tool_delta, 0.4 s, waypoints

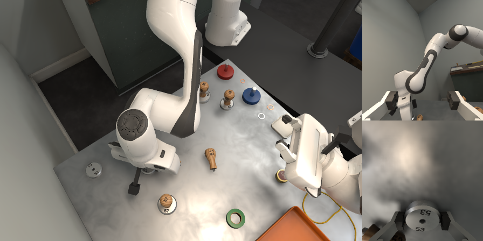R -107 781 264, 1 100 0, -96 0 27, 52. L 236 540 262, -76 -44 48, 40 26 88, 76. Camera 796, 0 88 48, 100 0 0

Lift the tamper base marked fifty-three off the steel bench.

R500500500500500501490 L499499499500500501500
